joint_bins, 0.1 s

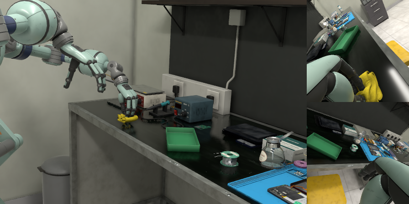R joints 105 20 -88 115 -112 94 -86, 482 15 227, 0 0 -100, 100 0 0, 96, tips 15 -12 123, 21 106 124, 4 106 125, -13 107 122. L joints 21 76 -27 96 99 -50 -35, 506 441 23, 4 -4 -100, -79 61 -5, 6, tips 14 -36 124, 24 -56 125, 7 -58 125, -10 -41 59. Torso joints 320. Camera 911 -1066 460, -18 95 -23, 98 20 4

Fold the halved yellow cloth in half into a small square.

128 128 128 128 128 128 128 255 128 128 128 128 128 128 128 128 128 128 128 128 129 129 128 129 128 127 129 0 128 128 128 128 128 128 128 128 128 128 128 128 128
